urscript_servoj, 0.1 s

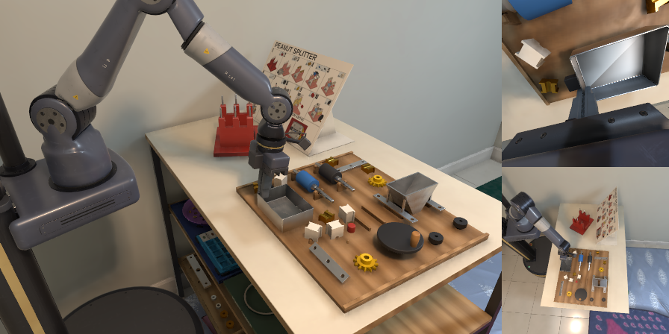R joints 44 50 82 -6 56 -27, 378 -330 894, -16 4 -99, -22 -98 0, 2. Torso joints 550. Base. Camera -128 -908 1423, 54 67 -51, 76 -65 -3
servoj([0.7622, 0.8728, 1.4339, -0.1038, 0.9799, -0.4742])
rq_move(249)
set_torso([0.550])
set_base([0.000, 0.000, 0.0000])

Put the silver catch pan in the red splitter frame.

servoj([0.7438, 0.7853, 1.4398, -0.1002, 1.0597, -0.4907])
rq_move(254)
